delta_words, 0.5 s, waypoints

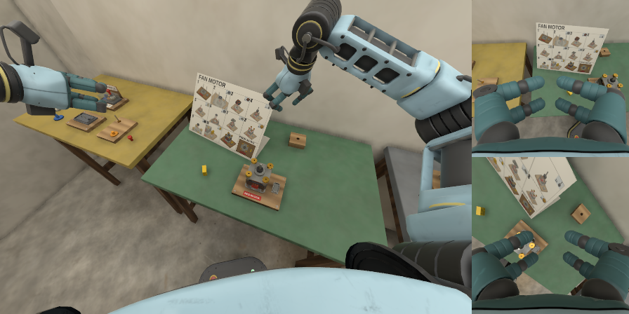R 150 291 436, 2 95 31, 91 -14 40, 40, tips 19 -30 116, 19 27 116, -19 27 116, -19 -26 115. L -307 204 343, 35 58 74, 90 0 -43, 14, tips 19 15 109, 19 -15 109, -19 -15 109, -19 15 109. Base. Camera 1445, 0 79 61, 100 0 0

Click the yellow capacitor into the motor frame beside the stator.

R left 152 down 78 near 24 tipnear 5 ccw 33 tipleft 10 open 11t500496501i500507501m500507500r500493501 L right 0 open 1t500500500i500500500m500500500r500500500 B500500500
